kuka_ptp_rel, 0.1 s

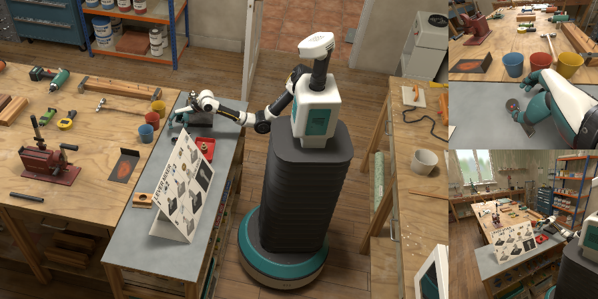R joints 27 -1 92 10 -67 40, 627 -167 74, 28 56 -78, 89 -45 0, 53, tips 15 13 124, 24 81 125, 6 81 125, -10 40 67, -22 39 60. Torso joints 371. Base. Camera 439 1469 1607, -3 -70 -72, -100 1 2

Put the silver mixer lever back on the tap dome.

PTP_REL {A1 -0.44, A2 -1.82, A3 -1.69, A4 -3.14, A5 2.35, A6 1.39}
